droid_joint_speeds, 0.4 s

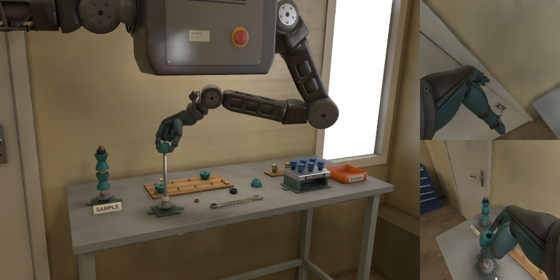R joints -6 37 -59 138 9 -56 49, 202 45 223, -25 43 -87, 87 50 0, 25, tips 15 19 124, 15 72 125, 7 45 63, -10 43 57. L joints 18 85 14 115 83 -88 24, 456 444 598, 0 0 -100, -100 0 0, 96, tips 15 12 123, 21 -106 124, 4 -106 125, -13 -107 122. Torso joints 564. Base. Camera -863 361 509, 89 -40 -23, -41 -91 1

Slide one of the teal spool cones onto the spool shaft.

[-0.05, -0.01, -0.02, -0.19, -0.04, 0.21, -0.03, 0.90, 0.000, 0.000, 0.000, 0.000, 0.000, 0.000, 0.000, 0.000, 0.000, 0.000, 0.000, 0.000, 0.00, -0.01, 0.00, 0.00, 0.00, -0.01, 0.00, 0.00, 0.000, 0.000, 0.000, 0.000, 0.000, 0.000, 0.000, 0.000, 0.000, 0.000, 0.000, 0.000, 0.000, 0.000, 0.000, 0.000]
